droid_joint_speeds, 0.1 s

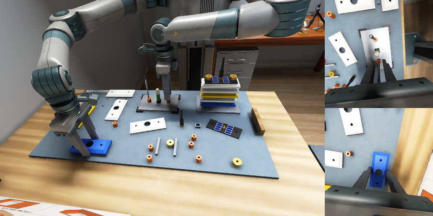R joints 82 40 -92 68 87 -81 -62, 731 -364 889, 0 0 -100, 100 0 0, 57. L joints 87 1 -97 102 85 -84 12, 471 -118 923, 0 0 -100, -100 -1 0, 28. Torso joints 736. Base. Camera 1049 -15 1344, -75 -17 -64, -15 98 -9

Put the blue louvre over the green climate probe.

[0.11, 0.17, 0.05, 0.58, -0.01, -0.16, 0.41, 0.63, 0.30, 0.00, 0.32, 0.03, 0.37, -0.25, 0.02, 0.78, -0.001, 0.000, 0.000, 0.00]
